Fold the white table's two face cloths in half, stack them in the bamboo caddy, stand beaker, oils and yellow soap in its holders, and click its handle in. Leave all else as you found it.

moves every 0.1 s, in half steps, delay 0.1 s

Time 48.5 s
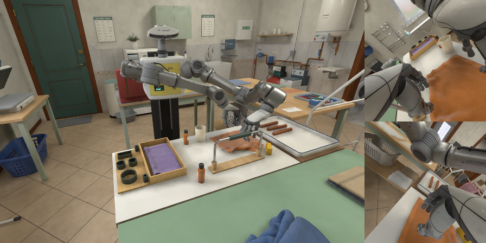C524 R568620501503600501594497534037t514524634i525578635m506578635r489578631e460541487 L583620460497600499594503535038t514476634i525422635m507422635r489422631e601593550

R494524494 L496498502
R491548487 L494498504
R489560485 L492498504
R491554485 L492498504
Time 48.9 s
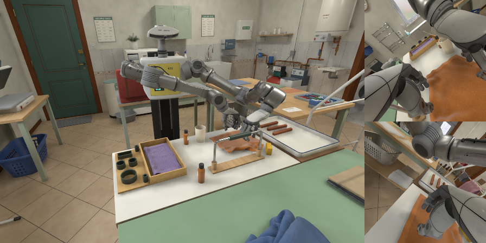C524 R567627499503600501594497534037t514524634i525578635m506578635r489578631e460545486 L582620461497600499594503535038t514476634i525422635m507422635r489422631e601593550

R494544492 L492498506
R496532500e508524506 L492498508
R491516516 L491500514
R486504527 L489502519
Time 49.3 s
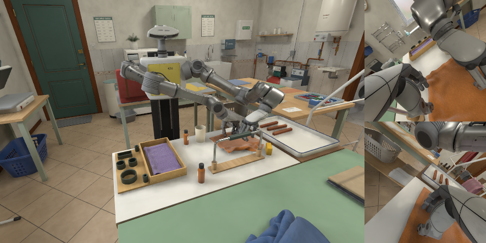C524 R566635497503600501594497534037t514524634i525577635m506578635r489578631e460552487 L581620461497600499594503535038t514476634i525422635m507422635r489422631e601594551

R486504535t500502500i500499500r500497500 L489502523
R486504535t500506499i500497500m500499500r500495500 L489502523
R484504535t500508499i500496500m500498500r500495500 L489502523
R484504537t500506499e502492500 L489504523
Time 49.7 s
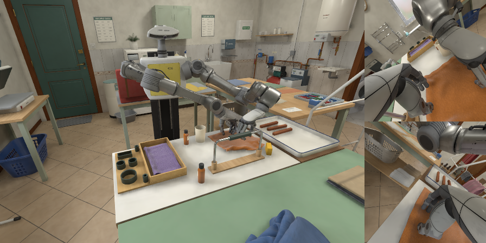C524 R564635503503600500594497534033t515527633i525576635m506577635r489575631e460549486 L579621466497600499594503535038t514476634i525422635m507422635r489422631e602595555

R484504535t500502500r500497500e502494500 L489502521
R486504533m500499501r500497500e502498500 L489502519
R489504523t499498501 L491500512
L496498506
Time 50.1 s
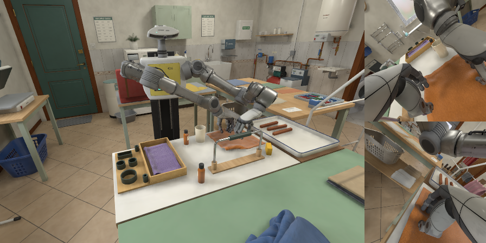C524 R562635509503600500594497534026t515531633i525573635m506575635r489571631e460546486 L577622470497600499594503535038t514476634i525422635m507422635r489422631e603597559

Rr500499500
Rt499498501r500499500
Rt499497501 L498502502
Rr500499500 L502520500500498500500
Rm500499500 L504542500500496500500
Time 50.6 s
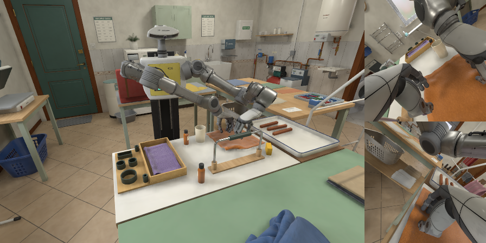C524 R562635509503600501594497534026t515531633i525573635m506574635r489570631e459546486 L577622470497600499594503535038t514476634i525422635m507422635r489422631e603597559

Rr500499500 L504548500500496500500
L502544500500496500500
L502536500
L500528502
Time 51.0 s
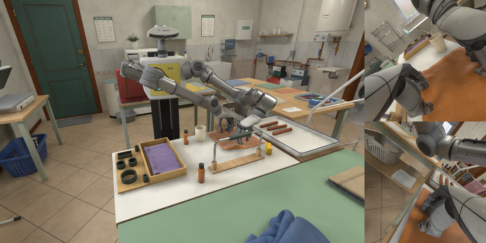C524 R562635510503600501594497534026t515531633i525573635m506574635r489569631e459546486 L578632470497600499593503538038t514476634i525422635m507422635r489422631e601601561

L498514502
hold
hold
Rt500501500i500498500m500499500 Lt500499500i500501500m500501500r500502500
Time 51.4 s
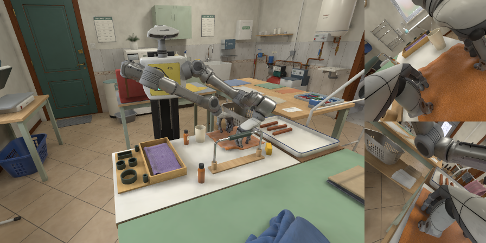C524 R562635510503600501594497534026t515531634i525573635m506574635r489568631e459546486 L578635470497600499593503538038t514476634i525423635m507422635r489422631e601602562

Rt501513497i499492498m500495499 Lt501496500i500504500m500504500r500505500
Rt502527490i498484495m500491497
Rt504536484i498479493m500489496r500499500 Li500505500m500504500r500505500
Rt502526487m500491497r500497500 Lt501495500i500505500m500504500r500505500
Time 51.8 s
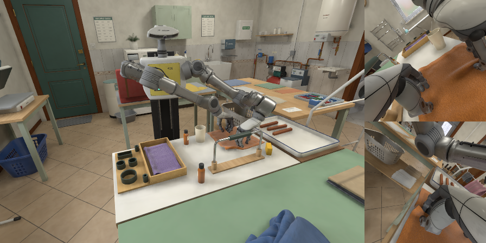C524 R562636510503600501594497534003t518546629i524564633m506567633r489568631e459546486 L578635470497600499593503538033t514475634i525426635m507425635r489426631e601602561

Rt501522490i499485495m500493499 Li500505500m500504500r500505500
Rt502522489i498484495r500497500 Lt501495500i500505500m500504500r500505500
Rt502523488i498483494m500492498r500497500 Lt501495500i500505500m500504500r500505500
Rt502524487i497481493m500491497r500496500 Lt501495500i500505500m500504500r500505500
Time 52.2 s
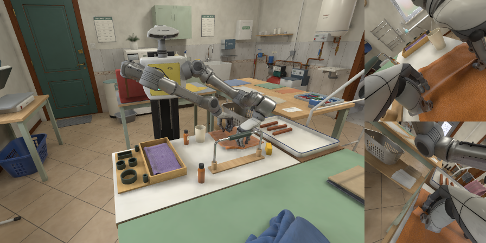C524 R562636510503600501594497534000t518547630i524563634m506564633r489565631e459546486 L578635470497600499592503538025t515472634i525431635m507430635r489432631e601602562

Rt502525487r500496500 Lt501495500i500505500m500504500r500505500
Rt502526487m499491497 Lt501495500i500506500m500505500r500505500
Rt503527486i499481492m499491497r500498500 Lt501494500i500506500m500505500r500505500
Rt503527486i499480492m500490497r500498500 Lt501494500i500506500m500505500r500505500
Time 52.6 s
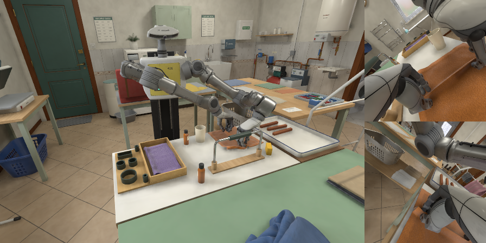C524 R562636510503600501594497534000t518547630i523563634m506563634r489561631e459546486 L578635470497600499592503538015t515468635i525437636m507435635r489439631e601602562

Rt503527485i498479491m500490496r500498500 Lt501494500i500506500m500505500r500505500
Rt503527486r500498500 Lt501494499i500507499m500505500r500505500
Rt503528485m499489495 Lt501493500i500507499m500505500r500505500
Rt503528485m500489496 Li499506499m500505500r500505500
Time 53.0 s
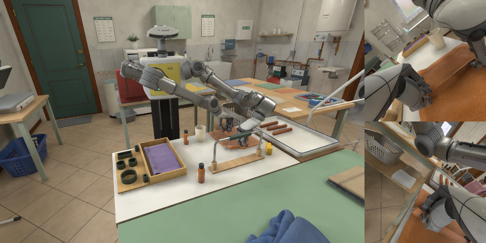C524 R562635510503600501594497534000t518548631i526562634m506562634r489559631e459546486 L578635470497600499592503538005t516463635i526444636m507441635r489445632e601602561

Rt503528485r500499500 Lt500498500m500506500
Rt503528485 Lt500499499m500506500
Rt503528485i495479491 Lt502488497i499506498m500503498
Rt503528485m499489495r500499500 Lt503472490i496513494m499506495
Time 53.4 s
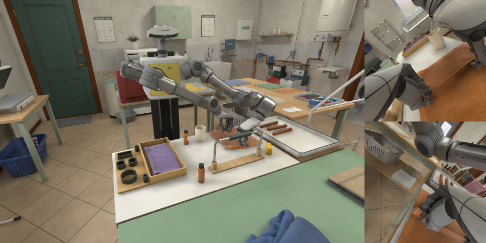C524 R562635510503600501594496534000t518548631i526562635m507562635r489559632e459546486 L578635470497600499593503538002t516464635i525447635m507445637r489449632e601602561

Rt503528484 Lt506458481i494520490m499510493
Rt503529484i502477490 Lt506455477i493524488m499512493
Rt503529484 Lt506457477
R496504502500500500500t503529484 Lt506458478
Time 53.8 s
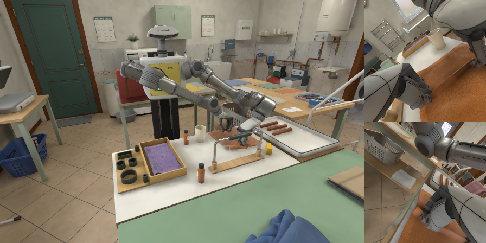C524 R562635510503600501594497534000t518547631i519564635m505561634r489558632e459546486 L578635470497600499592503538000t517460635i526446636m508445635r489449632e601602562

Rt503529484 Lt506457477
Rt503529484 Lt506457477
Rt503529484 Lt506457477
Rt503529484 Lt506457477
R498502502t503529484 Lt506457477
Rt503529484 Lt506457477
Rt503529484 Lt506457477
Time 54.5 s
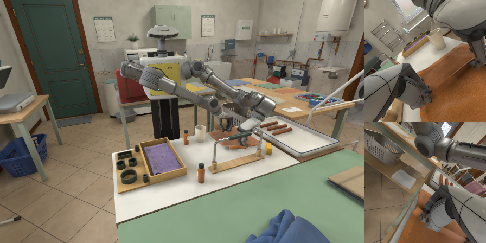C524 R562635510504600501594496534000t518548631i519564635m506561634r489558632e459546486 L578635470497600499592503538000t517460635i526446636m509445635r489449632e601602562

Rt503529484 Lt506457477
Rt503529484 Lt506457477
Rt503529484 Lt506457477
R496500504t503529484 L498500500t506457477
R496496502t503529484 L498494500t506457477
R498484500t503529484 L496482502t506457477
R498468500t503529484 L496468506t506457477
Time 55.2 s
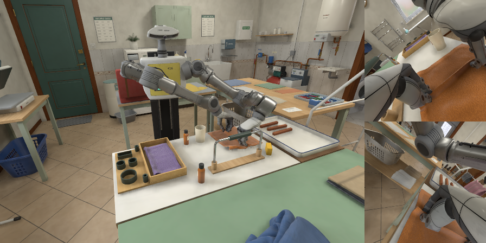C524 R562635510503600501594497534000t518548631i519564635m506561634r489558632e459546486 L578634470497600499592503538000t517460635i526446636m509445635r489449632e601602561

R498462500t503529484 L496462508t506457477m496512494
R498466500t503529484r500499500 L496466508t506457477
R498478502t503529484 L496480504t506457478
Rt503529484 Lt506457478
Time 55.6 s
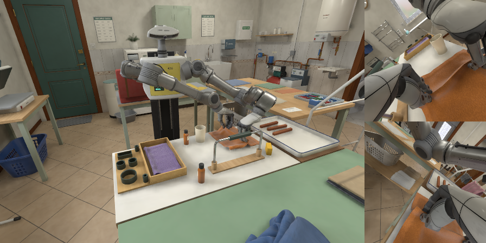C524 R562628509503600501594496534000t518548631i519564635m506561634r489558632e458542485 L578628471497600499592503538000t517459635i526446636m504446635r489449632e603600562

Rt503529484 Lt506458477
Rt503529484 Lt506458477
Rt503529484 Lt506458477
Rt503529484m500490495 Lt506458477
Rt503529484 Lt506458477
R496500504t503529484i502476490 Lt506458477
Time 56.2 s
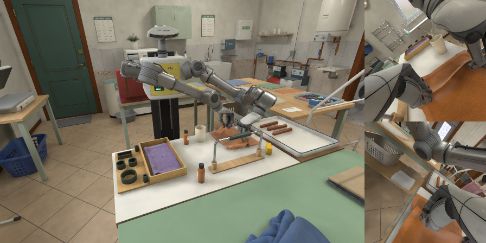C524 R562628509503600501594497534000t518548631i519564635m506561634r489557632e458541485 L578628471497600499593503538000t517459635i526446636m503446635r489449631e603599561

Rt503529484 Lt506458477
Rt503529484 Lt506458477
Rt503529484m500488495r500499500 Lt506458477
Rt503529484 Lt506458477
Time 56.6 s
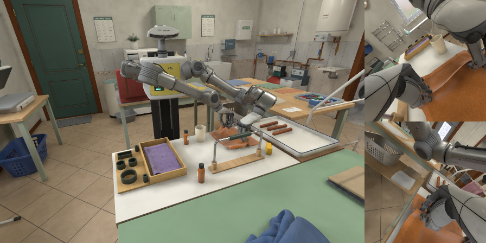C524 R562628509503600501594497534000t518548631i527562635m506562635r489557632e458541485 L578628471497600499593503538000t517459635i526446636m503446635r489449631e603599561

Rt503526487i494481492m500490496r500501500 Lt506458477
Rt500508496i496493496m501499498r500508500 Lt506458477
Rt497488502i498507500m501509500r500515500 Lt506458477
Rt496480503i500511500m501512500r500511499 Lt506458477
Rt496477503i500511500m500512500r500510500 Lt506458477
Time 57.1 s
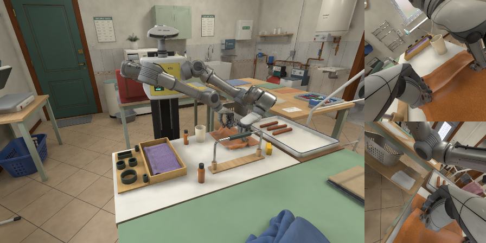C524 R562628509503600501594497534006t518544632i525565635m506566635r489567632e458541485 L578628471497600499593503538000t517459635i526446636m503446635r489449631e603599561

Rt498487501i500507500m500506500 Lt506458477
Rt499496500i500502500m500501500 Lt506458477
Lt506458477
Rt500501500i500499500 Lt506458477
Lt506458477
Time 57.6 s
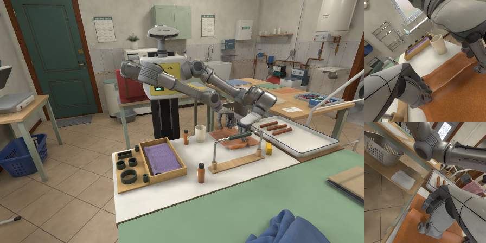C524 R562628509503600501594497534030t515527634i525574635m506574635r489574632e458541485 L578628471497600499593503538000t517459635i526446636m503446635r489449631e603599561

L498496502t506458477
R498496502 Lt506458477
Lt506458477
Lt506458477
Lt506458477
Lt506458477
Lt506458477
R496498504 Lt506458477
Lt506458477
Lt506458477
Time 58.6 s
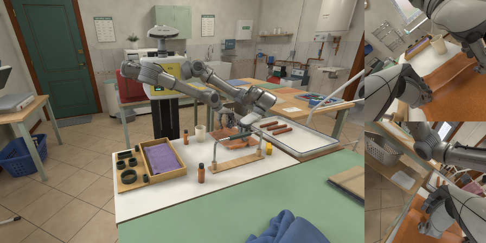C524 R562628509503600501594497534030t515527634i525574635m506574635r489574632e458541485 L578628471497600499593503538000t517459635i526446636m503446635r489449631e603599561

R496508504 L498506500t506458477
R496526508 L500524496t506458477
R496538508e510526505 L500530496t506458477
R496538506 L500518498t506458477
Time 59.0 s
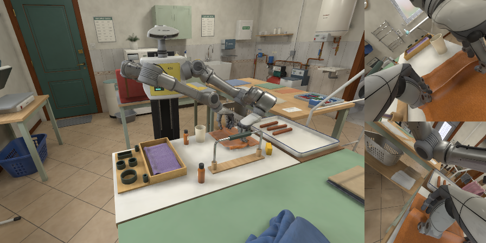C524 R561630510503600501594497534030t515527634i525574635m506574635r489574632e458543485 L578630470497600499593503538000t517459635i526446636m503446635r489449631e602600561

R496524504 Lt506458477
R496510504 L498498502t506458477
Rt500502500i500499500r500498500 Lt506458477
Rt500507499i500497499m500499500r500495500 Lt506458477
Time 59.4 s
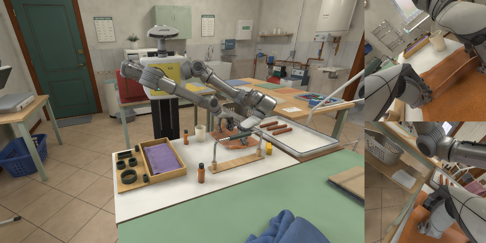C524 R561635510503600501594497534030t515528634i525574635m506574635r489574632e459546486 L578632470497600499593503538000t517459635i526446636m503446635r489449631e601601561

Rt501511498i500494499m500497500r500496500 Lt506458477
Rt502521494i499489497m500494498 Lt506458477
Rt503531488i498483495m500490497r500498500 Lt506458477
R498502502t503529487i498482494m500490497r500497500 Lt506458477
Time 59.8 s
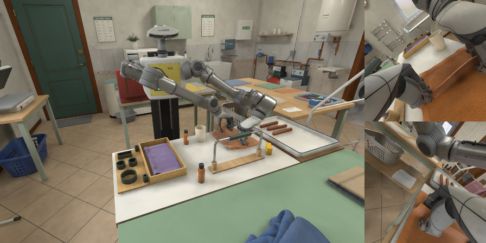C524 R561636510503600501594497534015t517538632i524568634m506571634r489570632e459546486 L578633470497600499593503538000t517459635i526446636m503446635r489449631e601601561

Rt501521490i498485495m500492498r500497500 Lt506458477
Rt501521489i498484494m499493498r500496500 Lt506458477
Rt502522489i498483494m499493498r500496500 Lt506458477
Rt502523488i499482493m500492497 Lt506458477
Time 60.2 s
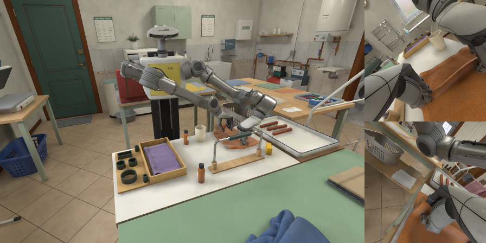C524 R561636510503600501594496534000t518547629i524564633m506564633r489566632e459546486 L578633470497600499593503538000t517459635i526446636m503446635r489449631e601601561

Rt502524488m500492498r500497500 Lt506458477
Rt502525487i498481492r500497500 Lt506458477
Rt502525487m499491497 Lt506458477
Rt502525487i496480492 Lt506458477
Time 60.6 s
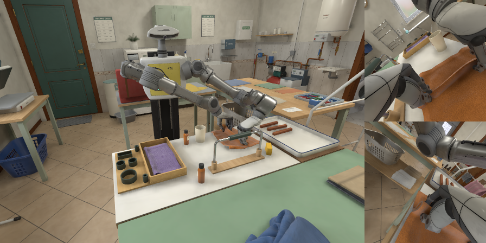C524 R562636510504600501594496534000t519548630i525563634m506563634r489562632e459546486 L578633470497600499593503538000t517459635i526446636m503446635r489449631e601601561

Rt502525487m500491496r500499500 Lt506458477
Rt502526487r500499500 Lt506458477
Rt503526486i499479491m500491496r500498500 Lt506458477
Rt503526486i499478491 Lt506458477
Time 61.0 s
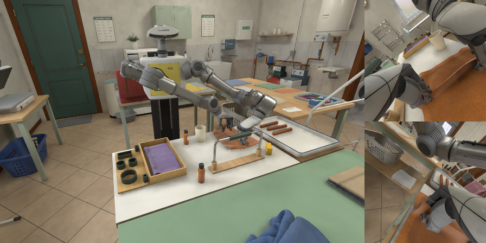C524 R561636510504600501594496534000t518548630i522564634m506562634r489561632e459546486 L578633470497600499593503538000t517459635i526446636m503446635r489449631e601601561

Rt503526486m500490496 Lt506458477
Rt503526486 Lt506458477
Rt503527486 Lt506458477
Rt503527486i499478491 Lt506458477
R496500502t503527486r500499500 L498496502t506458477
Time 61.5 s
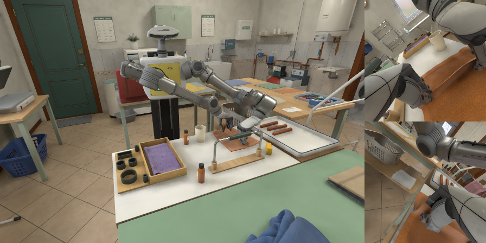C524 R561635510504600501594496534000t518548630i523564635m506562634r489559632e459546486 L578633470497600499593503538000t517459635i526446636m503446635r489449631e601601561

R498492502t503527485i497477490m499489495 L498490502t506458477
R498476502t503528485i494479491r500498499 L498482504t506458477
R498464500t503528485 L496476506t506458477
R498462498t503528485 L496476508t506458477
